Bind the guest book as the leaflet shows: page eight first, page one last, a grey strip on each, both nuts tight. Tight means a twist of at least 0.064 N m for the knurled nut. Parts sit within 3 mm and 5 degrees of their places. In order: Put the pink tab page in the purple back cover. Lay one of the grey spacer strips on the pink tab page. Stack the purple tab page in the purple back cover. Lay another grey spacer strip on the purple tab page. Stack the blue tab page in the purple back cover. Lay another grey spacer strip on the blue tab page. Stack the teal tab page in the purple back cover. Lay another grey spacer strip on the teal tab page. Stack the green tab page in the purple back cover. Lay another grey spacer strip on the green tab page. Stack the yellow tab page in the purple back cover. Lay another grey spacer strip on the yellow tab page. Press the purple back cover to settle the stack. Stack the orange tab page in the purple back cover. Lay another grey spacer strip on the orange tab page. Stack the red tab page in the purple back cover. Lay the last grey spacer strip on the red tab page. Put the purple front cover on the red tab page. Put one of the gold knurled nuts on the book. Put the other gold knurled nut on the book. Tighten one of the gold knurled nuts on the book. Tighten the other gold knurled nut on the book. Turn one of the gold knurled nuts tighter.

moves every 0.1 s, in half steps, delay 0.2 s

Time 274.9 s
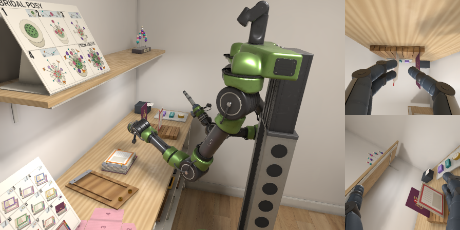C521 R531616615459484590543583535126t500419643i512579643m488580643e647630567 L464658594524550583404497529020t500519646i512482647m488482647e531648487

L540494567529500492500
L541492565529500492500
L541492565529500492500
L541492565527500491500
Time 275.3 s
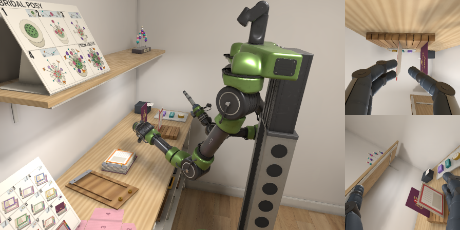C521 R531616615459484590543583535126t500419643i512579643m488580643e647630567 L470657606526535590404497529020t500519646i512482647m488482647e533648489

L542490563524498492500
L539490557521496493500
L536490549519496494500
L531492542516498495500
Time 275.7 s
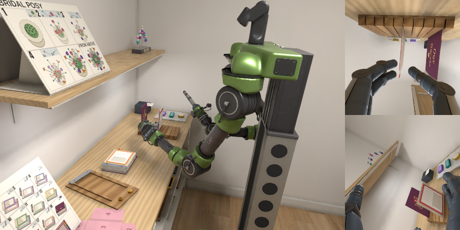C521 R531616615459484590543583535126t500419643i512579643m488580643e647630567 L477655617528520594404497529020t500519646i512482647m488482647e534647493

L525492535513498495500
L518494522
hold
L504496500501500498500
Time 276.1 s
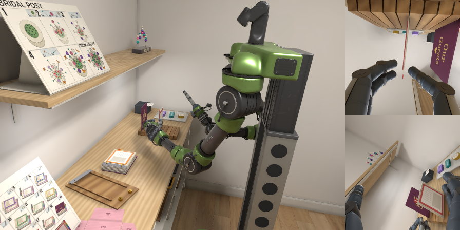C521 R531616615459484590543583535126t500419643i512579643m488580643e647630567 L482654625527510596404498527020t500519646i512482647m488482647e535647496

hold
hold
hold
L506492519502498501500t500496500i500503500m500504500
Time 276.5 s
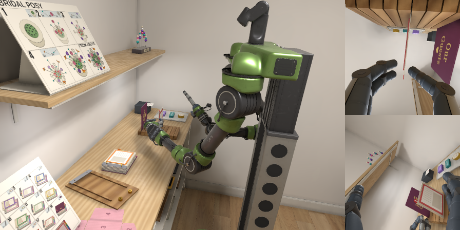C521 R531616615459484590543583535126t500419643i512579643m488580643e647630567 L483653625526509596404498527020t500519646i512482647m488482647e535646497

L509488540t500494498i500505499m500504499
L513486555t500497500i500503500m500503500
L512490553502498501500t500493497i500506498m500505498
L510492543t500501500i500500501m500499500
L507496535t500501501i500499501m500500501
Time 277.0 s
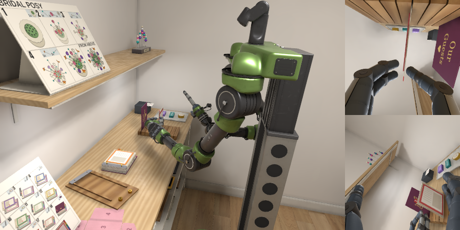C521 R531616615459484590543583535126t500419643i512579643m488580643e647630567 L484652631526509596403498526012t500515645i512486646m488485646e534644500

L505498527499498502500t500503502i500498501
L505498525
hold
hold
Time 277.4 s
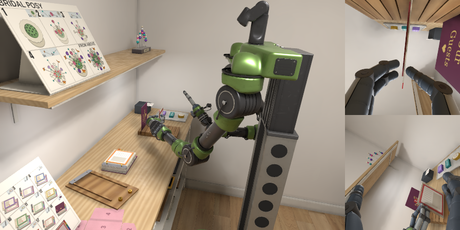C521 R531616615459484590543583535126t500419643i512579643m488580643e647630568 L485651638525508597403497525012t500515645i512486647m488485647e533641506

hold
L501498498
hold
Lt500495500i500505500m500505500
Li500506500m500506500
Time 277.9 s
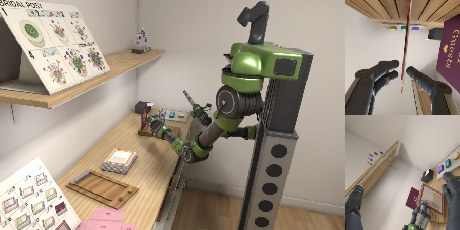C521 R531616615459484590543583535126t500419643i512579643m488580643e647630568 L485651640524509597403497525013t500516646i512486647m488486647e533640507

Lt500494500m500506500
Lt500494500i500506500m500506500
Lt500497499i500502499m500503499
L502494496t500488494i500509496m500509496
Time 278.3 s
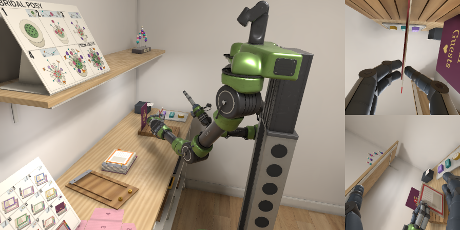C521 R531616615459484590543583535126t500419643i512579643m488580643e647630567 L485651640524509597403497525003t500511646i512491647m488491647e533640508

L500488496501500498500t500479488i500516491m500516491
L496482494t500475484i500520489m500520489
L496474491t500476486i500519490
L494470486i500520490m500520489
L495462478
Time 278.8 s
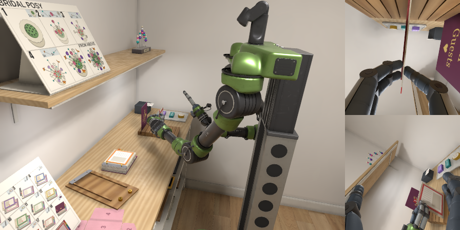C521 R531616615459484590543583535126t500419643i512579643m488580643e647630568 L485650640524509597403498525000t500508645i512492646m488493647e533640507

L492456454
L491452428
L487452404
L485454392
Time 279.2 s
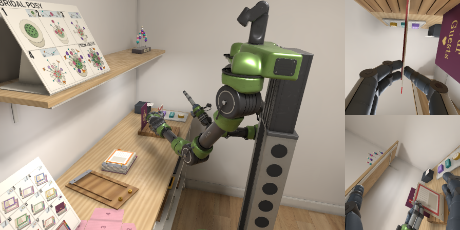C521 R531616615459484590543583535126t500419643i512579643m488580643e647630567 L484645637524509597403498525000t500508645i512493646m488493646e533642505

L484458385
L485460387500502500500
L489456405495508502500
L495450428490514506500
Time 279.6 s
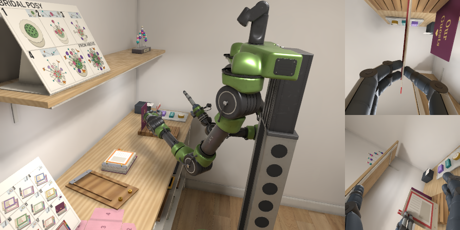C521 R531616615459484590543583535126t500419643i512579643m488580643e647630567 L481637620524509597403498524000t500508645i512492646m488493646e536648494

L506444461483522512500
L513442487477528515500
L519440503473534518500
L519440507473534518500
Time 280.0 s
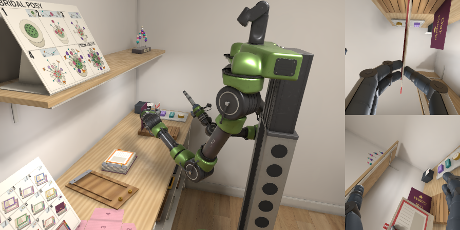C521 R531616615459484590543583535126t500419643i512579643m488580643e647630567 L480630606530514594405497530000t500508645i512492646m488493646e536650488

L520442505473534518500
L520442505473534518500
L520442505473534518500
L520442505471534517500
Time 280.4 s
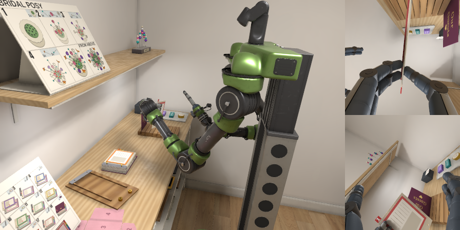C521 R531616615459484590543583535126t500419643i512579643m488580643e648630567 L483621607544532584413493549000t500508645i512492646m488493646e527644496

L520442505471534517500
R498498495 L521440504471534517500
R475498483502498496500 L521438504473534518500
R448500470502494492500 L522436504473534518500
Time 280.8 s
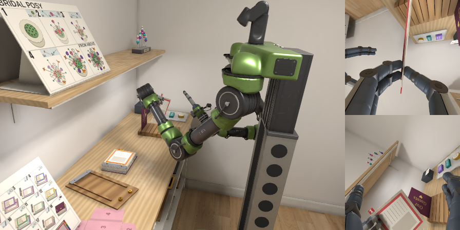C521 R531616615459484590543583535126t500419643i512579643m488580643e647630567 L487612608555550567425495566000t500508645i512492646m488493646e518634507

R418502455504490488500 L522436504473534518500
R399500443503488486500 L523436503473534518500
R392492435501488485500 L524436501473534518500
R393484431499488484500 L525438499473532518500
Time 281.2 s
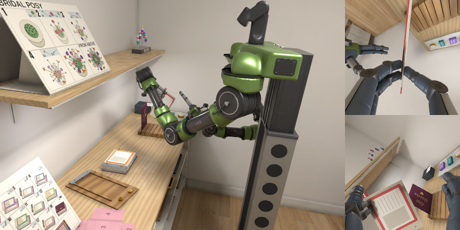C521 R524616612456484588545581537126t500419643i512579643m488580643e642635574 L490602609561565546440499580000t500508645i512492646m488493646e511620518

R410478439498490486500 L521446499477528515500
R430476452496492489500 L519456498483522512500
R459482471 L511472496489514508500
R483490485499496497500
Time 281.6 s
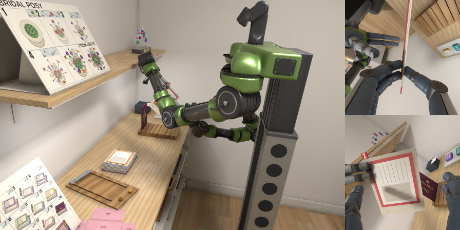C521 R506615601449489586550577540126t500419643i512579643m488580643e626645581 L494592609560576523456507589000t500508645i512492646m488493646e508605528

hold
hold
L504498497
R501498498498500499500
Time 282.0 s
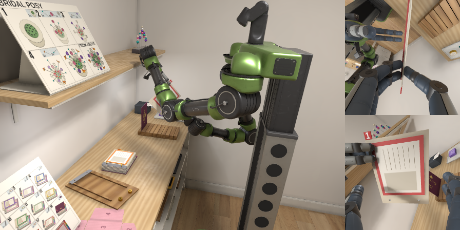C521 R500613598447491584551576540126t500419643i512579643m488580643e620648581 L495589608559579516461510592000t500508645i512492646m488493646e508600531

R496494500496506496500
R491490504491510491500
R486486506487516489500
R481484511486516488500
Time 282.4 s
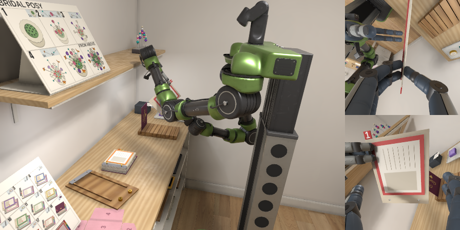C521 R500613598447492585552576539126t500419643i512579643m488580643e619648581 L495589608559579516461510592000t500508645i512492646m488493646e508600531

R479488521489512490500
R478492531
R480496539497502496500
R483498539
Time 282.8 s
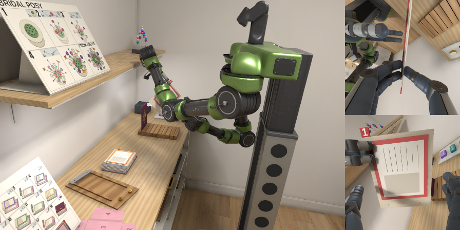C521 R497611600455502589559575529126t500419643i512579643m488580643e611652579 L495589608559579516461510592000t500508645i512492646m488493646e508600531

R489500526
hold
hold
R501498498
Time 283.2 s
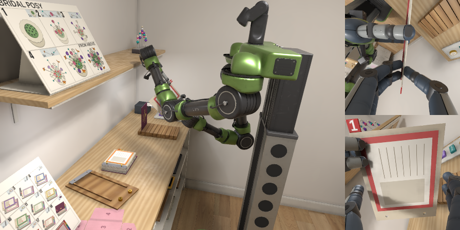C521 R494611607456504590561575527126t500419643i512579643m488580643e609653575 L495589608559579516461510592000t500508645i512492646m488493646e508600531

hold
Rt500508503i500497502m500494503
Rt500509503i500489503m500487503
Ri500489503
Rt500503501m500496501
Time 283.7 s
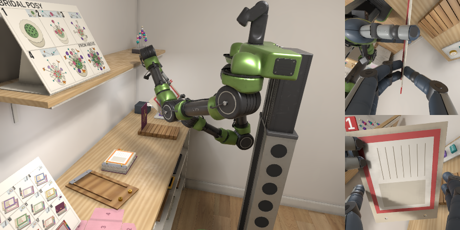C521 R493611608456504590561575527126t500423644i512578644m488578645e608653574 L495589608559579516461510592000t500508645i512492646m488493646e508600531

Rt500505502i500498501m500498501 Lt500478488m500521489
Rt500510503i500496502m500496502
Rt500510504m500494503
Ri500493503m500492503
Rt500508503i500492503m500491503
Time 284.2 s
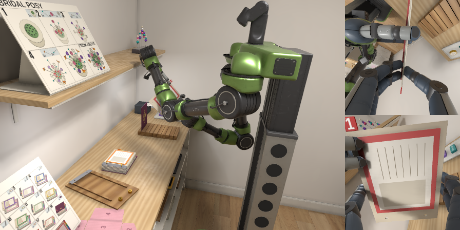C521 R493611608456504589561575527126t500426645i512573646m488573646e608653574 L495589608559579516461510592000t500508645i512493646m488493646e508600531

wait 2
R500496496 L500496496t500488494i500511495m500511495
R498494495 L496492496t500501500i500501500m500501500
L481474488t500501500i500499500m500499500
L470460483t500502500i500497500m500497500
